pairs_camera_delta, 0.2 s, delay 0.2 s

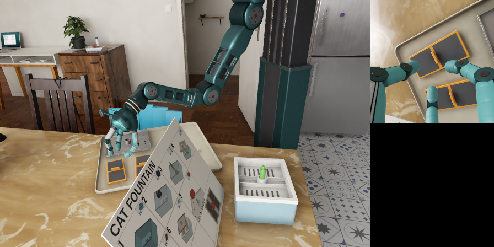R -241 99 930, -26 93 25, 64 -3 77, 46, tips 0 -31 152, 27 16 152, -27 16 152. Base. Camera 592, -6 -89 -46

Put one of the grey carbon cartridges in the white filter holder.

position x=-7 y=+16 z=+4 rotation rx=+4.6 ry=+3.0 rz=-6.4 grip=-9 thumb thumb_x=+0 thumb_y=+5 thumb_z=+0 index index_x=-4 index_y=-2 index_z=+0 middle middle_x=+4 middle_y=-2 middle_z=+0 | base forward=+0 left=+0 turn_left=+0.0
